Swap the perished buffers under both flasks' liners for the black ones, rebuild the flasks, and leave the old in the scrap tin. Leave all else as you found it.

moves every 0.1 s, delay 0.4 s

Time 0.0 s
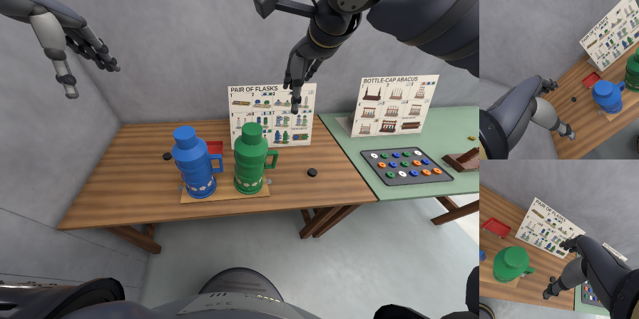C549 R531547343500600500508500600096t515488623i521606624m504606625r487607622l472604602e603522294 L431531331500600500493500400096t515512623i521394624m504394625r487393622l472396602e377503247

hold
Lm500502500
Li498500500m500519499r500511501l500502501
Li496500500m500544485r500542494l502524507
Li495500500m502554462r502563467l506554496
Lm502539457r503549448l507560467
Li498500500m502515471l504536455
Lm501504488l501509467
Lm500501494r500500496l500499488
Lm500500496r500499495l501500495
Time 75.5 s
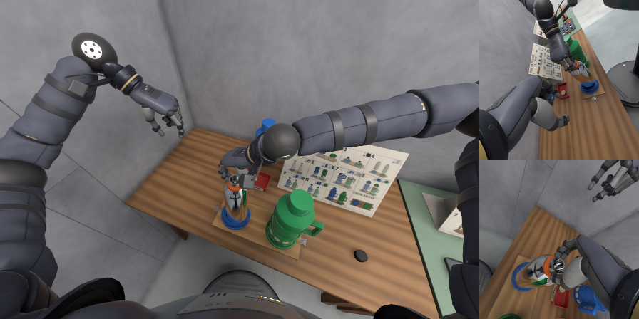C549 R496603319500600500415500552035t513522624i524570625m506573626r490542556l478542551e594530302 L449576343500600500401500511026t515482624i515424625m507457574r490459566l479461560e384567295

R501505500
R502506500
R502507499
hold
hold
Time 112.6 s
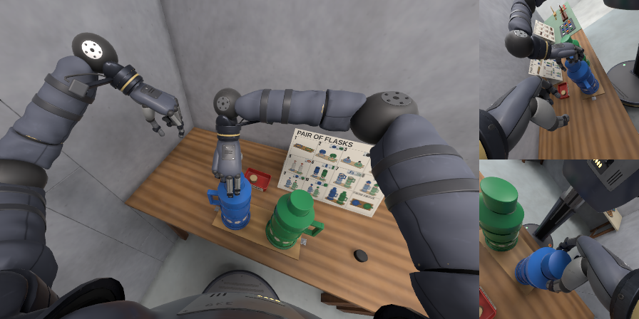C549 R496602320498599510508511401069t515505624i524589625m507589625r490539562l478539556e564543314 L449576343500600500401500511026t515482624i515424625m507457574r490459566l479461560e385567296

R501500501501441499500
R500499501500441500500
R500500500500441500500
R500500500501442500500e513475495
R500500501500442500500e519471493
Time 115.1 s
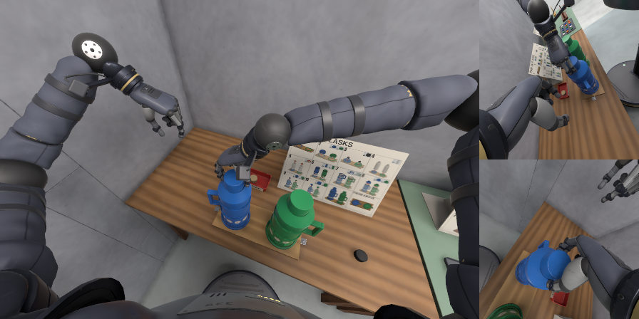C549 R496602320509599495411511545059t515509625i524583626m506583625r490540566l479539559e590528304 L449576343500600500401500511026t515482624i515424625m507457574r490459566l479461560e385567296

R500504500500550499500t503525496i499486499m499487498r500500497l501501497e482522514
R500504501500555500500t503525496i498485499r500500497e468511514
R501504500500558499500t504525496r500500497l500500498e457501513
R500504500500559499500i499487499r500500497l500500498
R500504500499559499500e452498508
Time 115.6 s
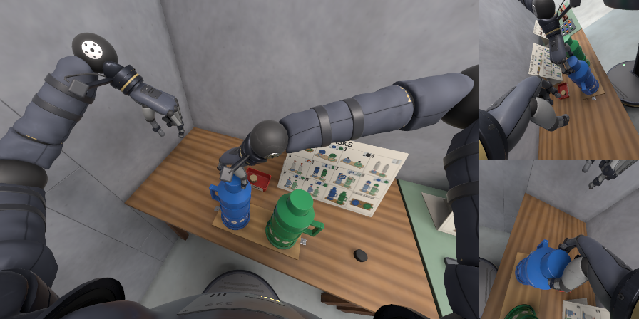C549 R496603320507599492433510574056t514512624i524583625m507583625r490540563l479539557e587529306 L449575343500600500401500511026t515482624i515424625m507457574r490459566l479461560e384567296

R501504499499559499500r500501497l500501498e454498505
R501504499499560499500e461503504
R500504499499560499500e469517505
R500504500499559499500r500501499l500501499e477525505
R500504500499559500500e484524504
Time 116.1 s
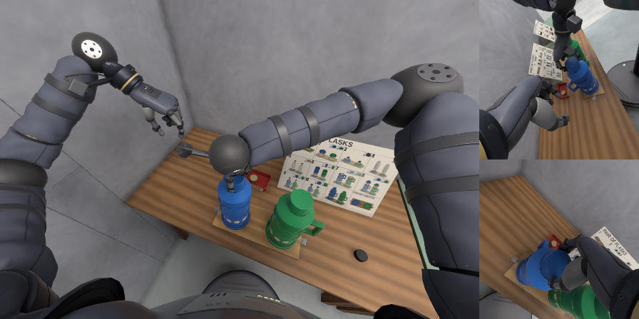C549 R496602320496599490533511594055t514511624i524582626m506581625r490540559l479540553e567531312 L449575343500600500401500511026t515482624i515424625m507457574r490459566l479461560e385567296

R500504499499559500500e490517502
R500504499499559500500t505527496r499501499e497516502
R499504500499560500500e504515502
R500504501499560501500
R500504501500559501500e518505501
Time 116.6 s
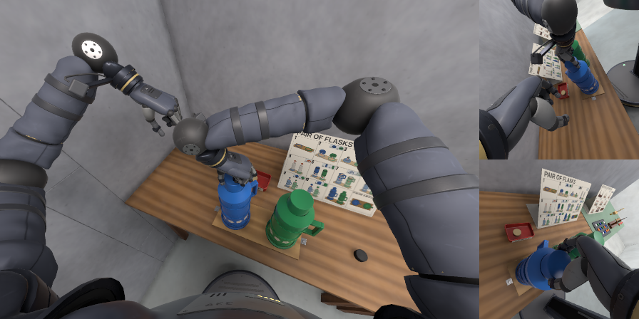C549 R496603320489599499599511513055t513511624i524582626m506581625r490541557l478541551e552538314 L449575343500600500401500511026t515482624i515424625m507457574r490459566l479461560e385567296

R500504501500559501500e525501500
R500504501499560501500e533504499
R500504501499560501500e538509498
R500504502500559501500e542506495
R501503501500551501500e537502494
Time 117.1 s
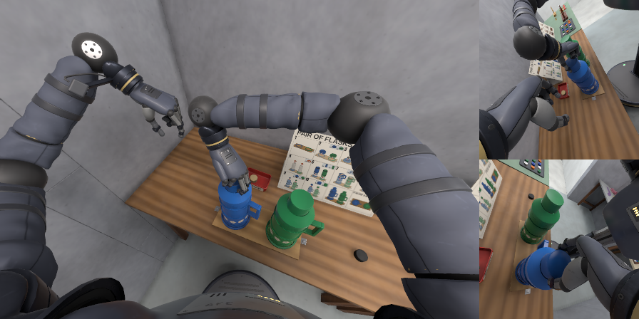C549 R496603320495599509556511418055t514511624i524582626m506581625r490542556l478542551e555543315 L449575343500600500401500511026t515482624i515424625m507457574r490459566l479461560e385567296

R501503501500541501500
R501503501500525501500
R501503500500510501500
hold
hold
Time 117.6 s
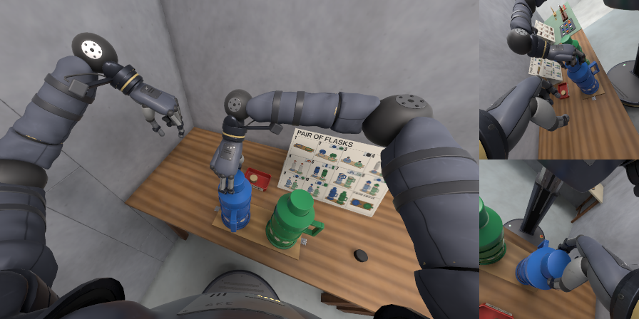C549 R496603320506599510455511411055t515511624i524582626m506581625r490542556l478542551e573544313 L449575343500600500401500511026t515482624i515424625m507457574r490459566l479461560e384567296

hold
Rt502516498i499492499m500493499r500501500
R501502500t500503500i500499500m500499500r500500499
R501501500t500499500i500501500m500501500r500499500
R501500500500498500500t500498500i500502500m500502500r500499500
R501500500500486500500t500497500i500503500m500503500
R501500500500472500500t501495500i500505500m500505500r500500501l500499501
